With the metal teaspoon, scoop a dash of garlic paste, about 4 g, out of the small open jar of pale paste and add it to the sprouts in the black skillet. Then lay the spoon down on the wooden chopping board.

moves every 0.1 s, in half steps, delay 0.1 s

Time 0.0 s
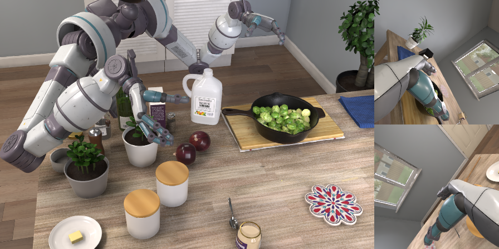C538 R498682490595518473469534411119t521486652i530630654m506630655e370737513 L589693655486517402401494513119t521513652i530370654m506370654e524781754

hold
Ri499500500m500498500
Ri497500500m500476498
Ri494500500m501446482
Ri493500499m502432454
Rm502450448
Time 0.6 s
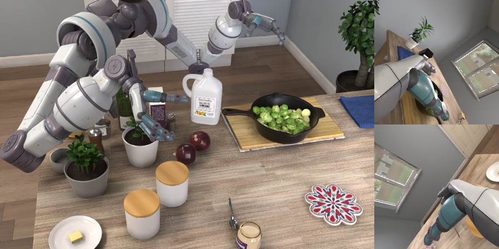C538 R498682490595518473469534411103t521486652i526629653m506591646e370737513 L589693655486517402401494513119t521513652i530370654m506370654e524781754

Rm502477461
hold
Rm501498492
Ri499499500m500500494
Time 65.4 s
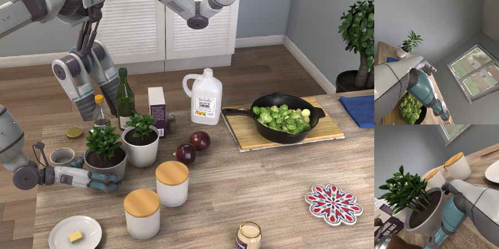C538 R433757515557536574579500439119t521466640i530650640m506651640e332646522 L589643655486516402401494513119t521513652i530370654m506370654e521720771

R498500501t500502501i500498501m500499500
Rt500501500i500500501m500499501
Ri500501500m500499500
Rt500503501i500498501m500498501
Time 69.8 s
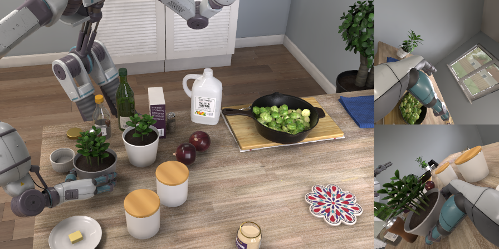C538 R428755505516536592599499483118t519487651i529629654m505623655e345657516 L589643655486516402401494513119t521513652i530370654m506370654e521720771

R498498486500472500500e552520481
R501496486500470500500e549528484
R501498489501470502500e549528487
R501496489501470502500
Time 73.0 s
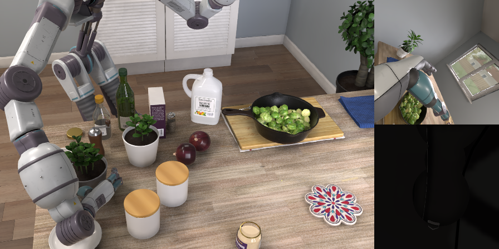C538 R426757499453536581587499550119t522473646i530646643m505639649e380672509 L589643655486516402401494513119t521513652i530370654m506370654e521720771

Rt498495496i500506495m500507495
Rt498498498i500502498
R502498499i500499501
R505496493497500500500i500497502
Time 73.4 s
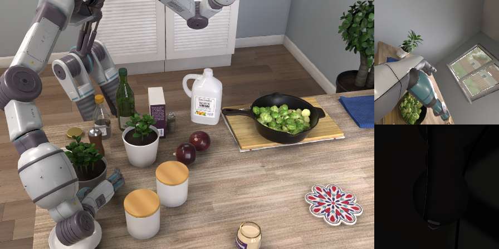C538 R426757499453536581587499550119t521468641i530653638m505648643e380672509 L589643655486516402401494513119t521513652i530370654m506370654e521720771

R508490485495504497500i500497503
R510484475492506497500i500497503
R511478470490508495500i500497502
R514474467490510495500
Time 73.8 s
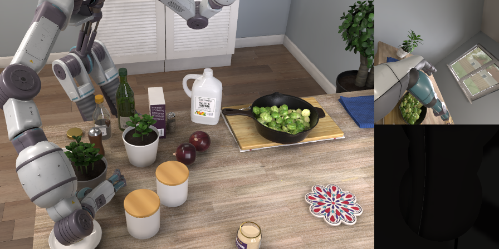C538 R428755495456540581588500548119t521469641i530649641m505648643e380671509 L589643655486516402401494513119t521513652i530370654m506370654e521720771

R514466467489514496500
R515456466488516495500
R512446465488516495500
R511440467488516495500
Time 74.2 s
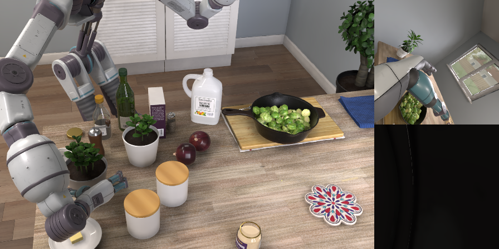C538 R431747488466548581592500539119t521468641i529647641m505648643e376666508 L589643655486516402401494513119t521513652i530370654m506370654e521720771

R510434465489520496500
R507428465489524496500
R504424465489528496500
R501416465490530498500
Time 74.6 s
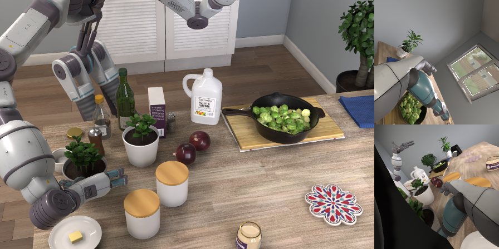C538 R434733481479555581597501525119t521468641i529647641m505648643e366658509 L589643655486516402401494513119t521513652i530370654m506370654e521720771

R497410466490534498500
R497408466490536498500
R495410467492534497500
R497416469493532498500
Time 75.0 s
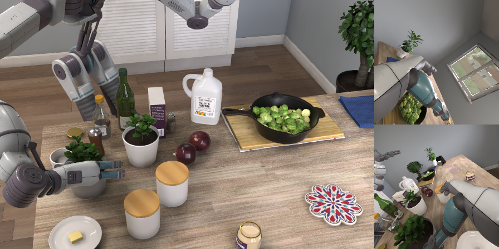C538 R434715473499561579600501501119t521468641i529647641m505648643e351649513 L589643655486516402401494513119t521513652i530370654m506370654e521720771

R498430473493528498500
R499450480494520500500
R499472490497512500500
hold
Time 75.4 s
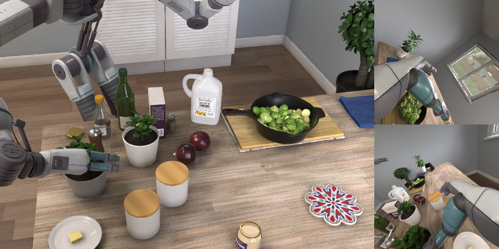C538 R434702468512565575599500484119t521468641i529647641m505648643e340644517 L589643655486516402401494513119t521513652i530370654m506370654e521720771

hold
hold
hold
R500500500
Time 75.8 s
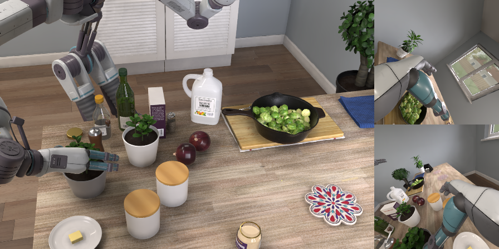C538 R434701468513565575598500483119t521468641i529647641m505648643e338644518 L589643655486516402401494513119t521513652i530370654m506370654e521720771

hold
hold
hold
hold
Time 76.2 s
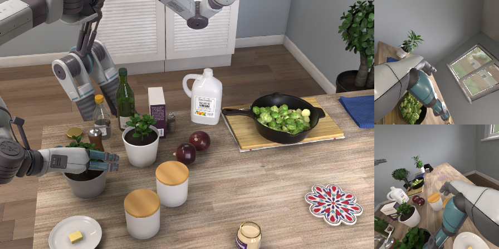C538 R434701468513565575598500483119t521468641i529647641m505648643e339644518 L589643655486516402401494513119t521513652i530370654m506370654e521720771

hold
hold
hold
hold
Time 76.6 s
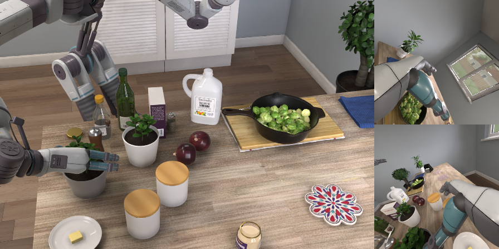C538 R434701468513565575598500483119t521468641i529647641m505648643e339644518 L589643655486516402401494513119t521513652i530370654m506370654e521720771

hold
hold
hold
hold
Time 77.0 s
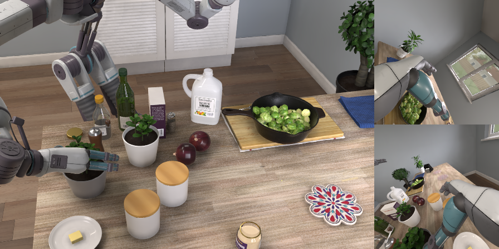C538 R434701468513565575598500483119t521468641i529647641m505648643e339644518 L589643655486516402401494513119t521513652i530370654m506370654e521720771

done
